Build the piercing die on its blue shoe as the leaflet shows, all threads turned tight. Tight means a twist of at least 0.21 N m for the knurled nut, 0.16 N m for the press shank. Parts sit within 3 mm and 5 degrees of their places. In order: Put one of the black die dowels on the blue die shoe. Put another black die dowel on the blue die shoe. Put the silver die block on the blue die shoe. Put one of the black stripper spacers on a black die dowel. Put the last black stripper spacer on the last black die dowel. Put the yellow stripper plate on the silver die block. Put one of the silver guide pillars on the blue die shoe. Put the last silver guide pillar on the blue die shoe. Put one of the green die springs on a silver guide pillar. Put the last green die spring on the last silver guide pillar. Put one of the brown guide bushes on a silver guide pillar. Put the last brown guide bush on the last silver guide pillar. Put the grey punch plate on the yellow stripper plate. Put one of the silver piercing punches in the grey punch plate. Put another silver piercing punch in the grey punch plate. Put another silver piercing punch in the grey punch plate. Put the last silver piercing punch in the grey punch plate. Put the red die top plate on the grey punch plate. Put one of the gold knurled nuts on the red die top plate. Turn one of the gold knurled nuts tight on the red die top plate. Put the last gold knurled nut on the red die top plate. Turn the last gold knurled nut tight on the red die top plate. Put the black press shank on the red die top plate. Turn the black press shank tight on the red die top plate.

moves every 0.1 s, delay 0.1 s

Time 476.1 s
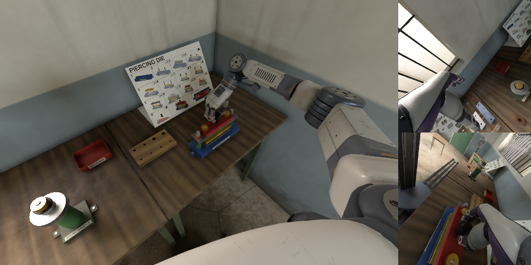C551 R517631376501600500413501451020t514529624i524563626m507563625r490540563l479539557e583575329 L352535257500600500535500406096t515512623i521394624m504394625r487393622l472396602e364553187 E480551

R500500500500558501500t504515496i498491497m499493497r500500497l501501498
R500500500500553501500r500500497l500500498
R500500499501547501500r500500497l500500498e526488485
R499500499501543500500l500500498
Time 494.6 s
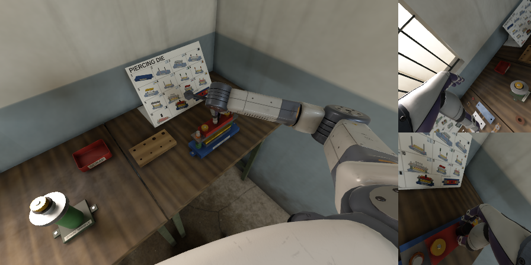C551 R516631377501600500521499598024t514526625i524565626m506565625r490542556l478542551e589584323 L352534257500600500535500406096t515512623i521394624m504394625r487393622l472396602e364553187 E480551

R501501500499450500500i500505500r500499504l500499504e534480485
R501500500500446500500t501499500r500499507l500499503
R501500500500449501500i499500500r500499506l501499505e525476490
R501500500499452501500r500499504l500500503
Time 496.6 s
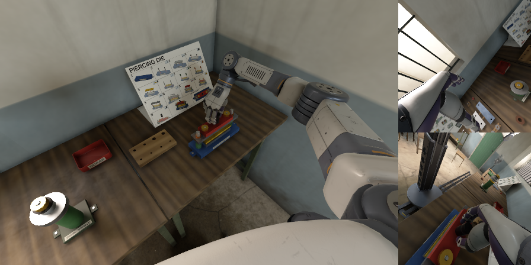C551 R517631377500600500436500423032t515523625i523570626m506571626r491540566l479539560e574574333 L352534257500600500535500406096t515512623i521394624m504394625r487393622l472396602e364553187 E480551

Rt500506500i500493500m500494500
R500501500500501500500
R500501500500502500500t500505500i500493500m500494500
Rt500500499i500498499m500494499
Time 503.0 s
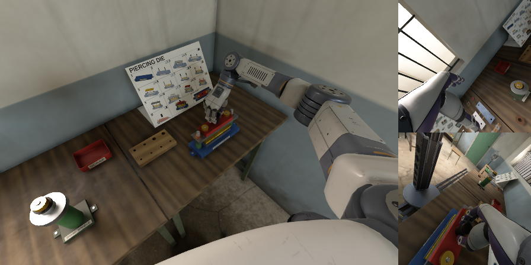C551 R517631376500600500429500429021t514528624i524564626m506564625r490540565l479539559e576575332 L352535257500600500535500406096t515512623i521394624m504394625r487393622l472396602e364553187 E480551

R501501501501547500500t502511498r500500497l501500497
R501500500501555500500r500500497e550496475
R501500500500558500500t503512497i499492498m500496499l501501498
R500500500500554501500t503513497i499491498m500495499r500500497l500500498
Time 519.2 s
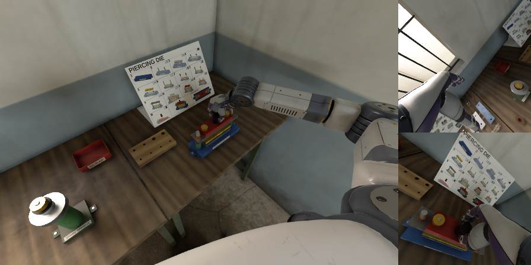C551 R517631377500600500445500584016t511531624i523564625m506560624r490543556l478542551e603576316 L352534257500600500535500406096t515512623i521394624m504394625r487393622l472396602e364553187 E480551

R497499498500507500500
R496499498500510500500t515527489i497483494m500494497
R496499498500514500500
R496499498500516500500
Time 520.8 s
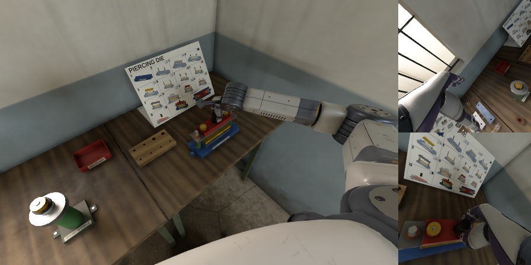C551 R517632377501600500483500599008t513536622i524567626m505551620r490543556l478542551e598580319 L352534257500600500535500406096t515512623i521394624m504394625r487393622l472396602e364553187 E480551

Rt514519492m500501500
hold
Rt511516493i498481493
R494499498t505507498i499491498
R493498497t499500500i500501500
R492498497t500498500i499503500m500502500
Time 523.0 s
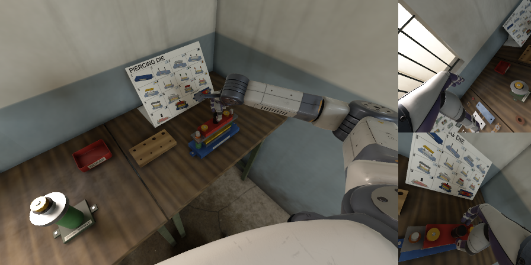C551 R517624377500600500483500599041t515519624i523575625m506575625r490540566l478539559e598577320 L352535257500600500535500406096t515512623i521394624m504394625r487393622l472396602e364553187 E480551

hold
hold
hold
R500500500500495500500
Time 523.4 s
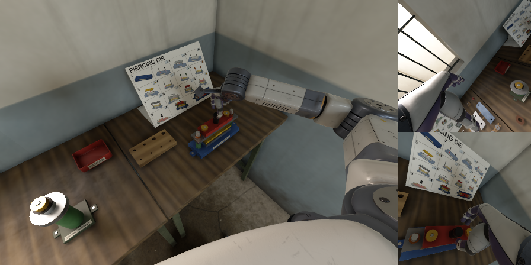C551 R517620376500600500483500599041t515519624i523575625m506575625r490540566l478539559e598576320 L352535257500600500535500406096t515512623i521394624m504394625r487393622l472396602e364553187 E480551

R500500500500489500500t500507499i500496499m500497499r500500499l500500499
R500500500500484500500t500503500i500498500m500498500r499500500l500499500
R501500500500481500500t501509499i500496499m500496499r500500499l500500499
R500500500500479501500t500498501i500502501m500501501r500500501l501500501
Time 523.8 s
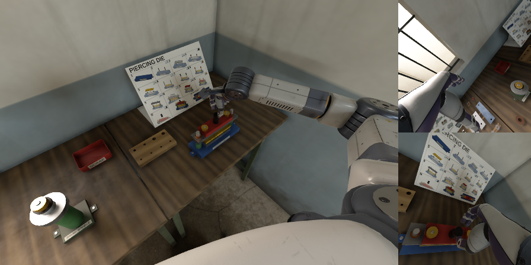C551 R517621376501600500469500595035t515523624i523572625m506573625r490540566l478539559e600575319 L352535257500600500535500406096t515512623i521394624m504394625r487393622l472396602e364553187 E480551

R500500500500479501500t500507499i500497500m500496500r500500499l501500499
R500500500500479500500t500496501i500501501m500501501r500500501l500500501
R500500500500479500500
R500500500500479500500t500495501
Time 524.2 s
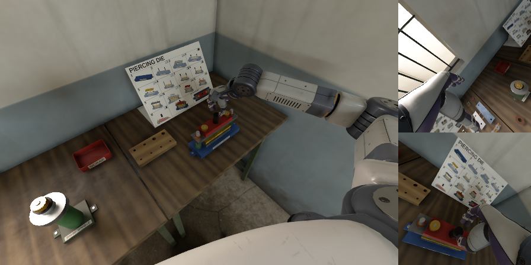C551 R517621376501600500443500582032t515525624i523571625m506571625r490540566l479539559e603574317 L352535257500600500535500406096t515512623i521394624m504394625r487393622l472396602e364553187 E480551

R500500500499479501500
R500500500499479501500e502494500
R500500500500479500500
R500500500500479500500
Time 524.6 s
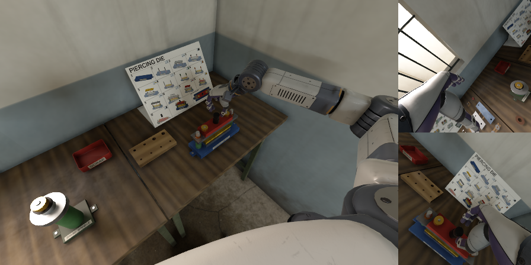C551 R516621376500600500423500563036t515522624i523572626m506572625r490540566l478539560e605572317 L352535257500600500535500406096t515512623i521394624m504394625r487393622l472396602e364553187 E480551

R500500500500479500500
R500499500500480501500
R500501499500483500500
R500507499500488500500
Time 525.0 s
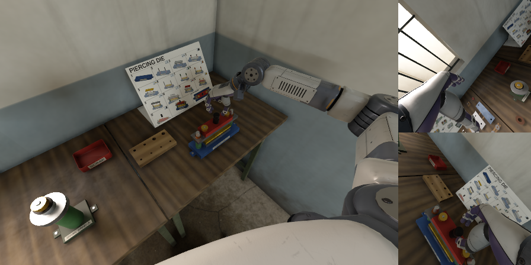C551 R517621376500600500408500540036t515522624i523572626m506572625r490540566l478539560e604572318 L352535257500600500535500406096t515512623i521394624m504394625r487393622l472396602e364553187 E480551

R500513500
R500517500500498500500
R500519500
R500520500
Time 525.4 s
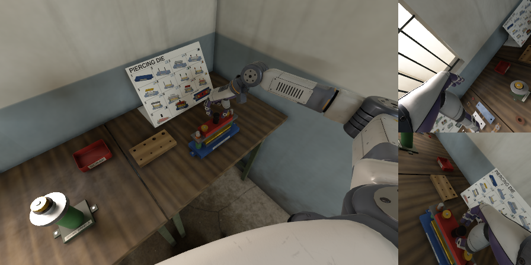C551 R517625376500600500406500533036t515522624i523572626m506572625r490540566l478539560e602574318 L352535257500600500535500406096t515512623i521394624m504394625r487393622l472396602e364553187 E480551

R500519500
R500513500
R500506500
hold
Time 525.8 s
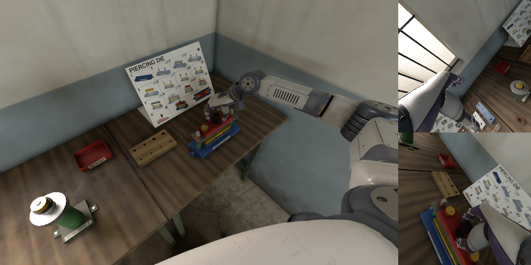C551 R516632376500600500406500533036t515522624i523572626m506572625r490540566l478539560e602576318 L352535257500600500535500406096t515512623i521394624m504394625r487393622l472396602e364553187 E480551

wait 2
Rt500506500i500494500m500495500
R501500500500501500500
R501500499500502500500t500506500i500493500m500495500
R500500499500502500500t500505500i500494500m500495500
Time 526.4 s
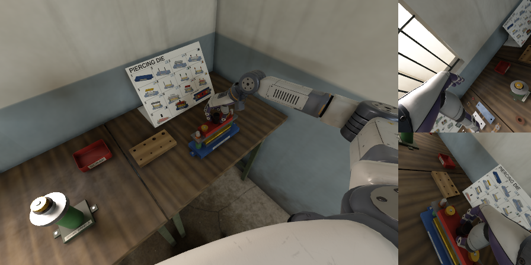C551 R517632376500600500406500533027t515526625i523568626m506569625r490540566l478539560e602576318 L352535257500600500535500406096t515512623i521394624m504394625r487393622l472396602e364553187 E480551

R500500499500502500500t500504500i500493500m500495500
R500500500500502500500t500501499i500497499m500499499
R500500500500502500500t501511496i499494497m500495497r500500498l501500499
R500500500500503500500t502522493i498489496m500490496r500500497l501500497
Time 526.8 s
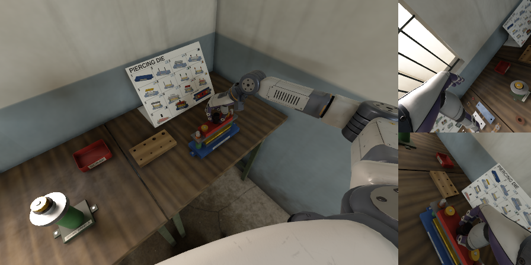C551 R517632376500600500407500536022t515528625i524564626m506566626r490540566l478539560e602576317 L352535257500600500535500406096t515512623i521394624m504394625r487393622l472396602e364553187 E480551

R500499500500507500500t503528490i498486495m499487495r500500497
R500499500500513500500r500500497l501500497
R500499500500516500500i498485495m499487495r500500497
R500499500500517500500i497486495r500500497l500500498
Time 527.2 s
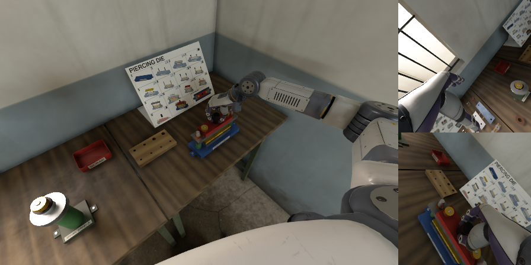C551 R516632376500600500410500544018t514530624i524563625m506565625r490540563l479539557e603576317 L352535257500600500535500406096t515512623i521394624m504394625r487393622l472396602e364553187 E480551

R500499501500517500500t507527489m500486494r500500497l500500498
R500499501500517500500e502497500
R501499501500517500500t510527490r500501497l500501498
R501499502501517500500
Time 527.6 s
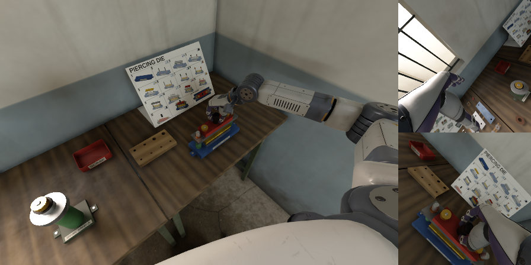C551 R516632376500600499422500563018t510531624i524561625m506566625r490540560l479539554e604576316 L352535257500600500535500406096t515512623i521394624m504394625r487393622l472396602e364553187 E480551

R501499502501514500500
R501499502500510500500t512527490r500501499l500501498
R501499502500507500500
R501499502500506499500
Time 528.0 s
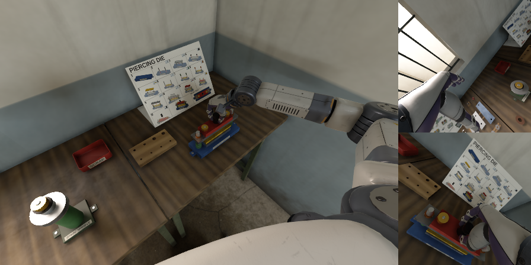C551 R516631376499600500434500575018t510531624i524561625m506566625r490541557l478541552e604576316 L352534257500600500535500406096t515512623i521394624m504394625r487393622l472396602e364553187 E480551

R500500500500499500500t514528489r499501499
hold
hold
hold
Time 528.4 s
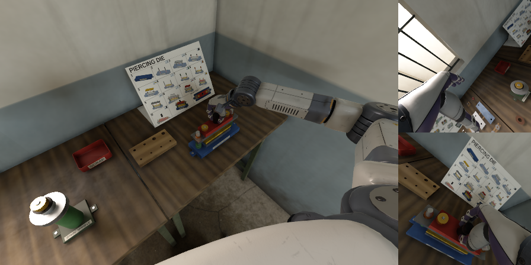C551 R516631376499600500435500576018t511531624i524561625m506565625r490542556l478541551e604576316 L352534257500600500535500406096t515512623i521394624m504394625r487393622l472396602e364553187 E480551

hold
Rt511523492i498490497m499488495r500501499
Rt504509498i499496499m500495499r500501500
Rt500499500i500501500m500501500r500499500
Rt500497500i500503500m501503500r500499500
Rt500496500i500505500m500505500
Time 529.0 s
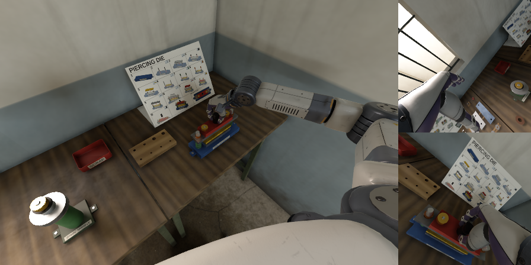C551 R516631376499600500435500576020t512529624i524562625m506566626r490542556l478541551e604576316 L352534257500600500535500406096t515512623i521394624m504394625r487393622l472396602e364553187 E480551

Rt502494500i499507500m500506500r500498502l501498502
Rt502496500m500502500r500499506l500498505
Rt502498500m500499500l500499504
Rt502500500r500500503l500500503
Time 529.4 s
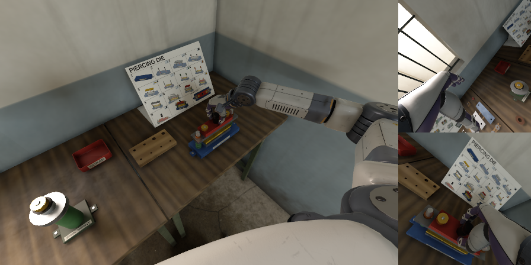C551 R516631376499600500435500576032t513523624i524569625m506572625r490540559l479539553e604576316 L352534257500600500535500406096t515512623i521394624m504394625r487393622l472396602e364553187 E480551

Rr500500502l500501503
Rr500500502
Rr500500502l501500502
Rr500500502
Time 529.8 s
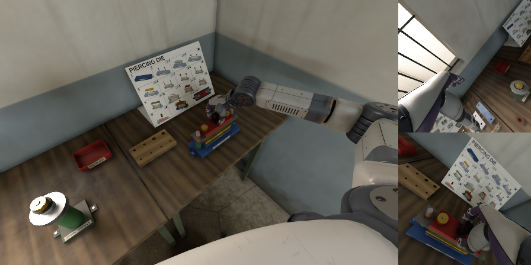C551 R516631376499600500435500576032t515523624i524570625m506570625r490540563l478540558e604576316 L352534257500600500535500406096t515512623i521394624m504394625r487393622l472396602e364553187 E480551

Rr500500502l500500501
Rr500500502l500499501
hold
R500500500500498500500t500498500i500502500m500502500
R500500500500493500500
R501500501500488500500
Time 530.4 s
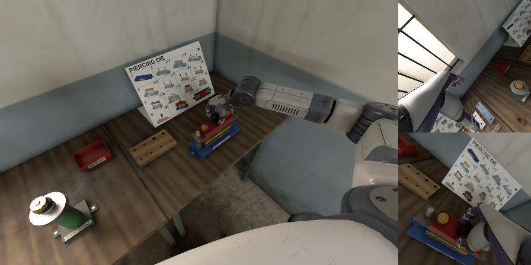C551 R516631376499600500434500575034t515522624i524571625m506571626r490540566l478539559e604576316 L352534257500600500535500406096t515512623i521394624m504394625r487393622l472396602e364553187 E480551

R501500501500483500500
R500500500500480500500
R500500500500479500500
R499499500500479500500
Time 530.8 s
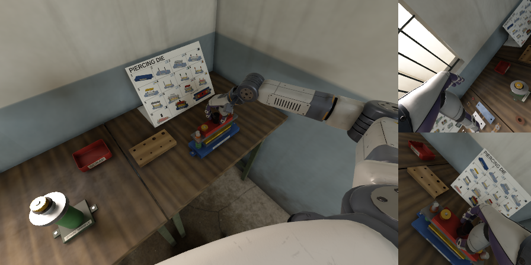C551 R516631376500600500419500558036t515521624i524572625m506572626r490540566l478539559e604575316 L352534257500600500535500406096t515512623i521394624m504394625r487393622l472396602e364553187 E480551

R500499501500479500500
R500500501500479500500
R501500501500479500500
R500500500500478500500
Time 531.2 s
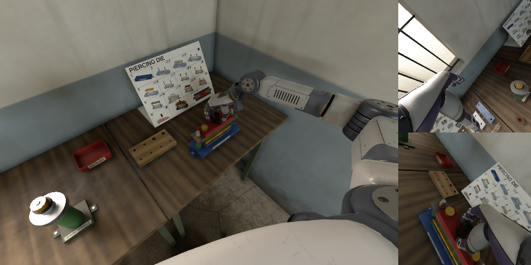C551 R516631376500600499406500533036t515521624i524572625m506572626r490540566l478539559e602575318 L352534257500600500535500406096t515512623i521394624m504394625r487393622l472396602e364553187 E480551

R500500500500478500500
R500500500500479500500
R500500500500479500500
R500500500500479500500
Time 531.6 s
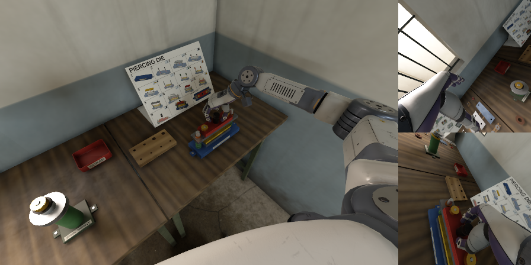C551 R516631376500600500400500506036t515521624i524572625m506572626r490540566l478539559e598577320 L352534257500600500535500406096t515512623i521394624m504394625r487393622l472396602e364553187 E480551

R500500501500479500500
R500500501500479500500e485498510
R500500501500479500500
R500500500500479500500
